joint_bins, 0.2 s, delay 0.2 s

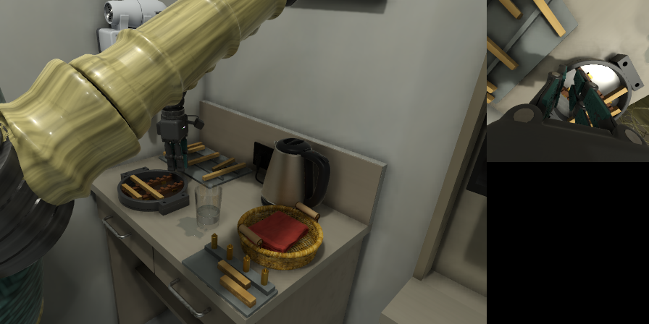R joints 121 13 49 107 113 55 -32, 667 51 76, 3 -5 -100, -95 -31 -2, 16. Torso joints 549. Base. Camera -60 -589 528, 79 45 -42, 51 -86 5

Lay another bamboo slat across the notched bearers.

120 133 132 111 121 133 61 37 127 128 128 128
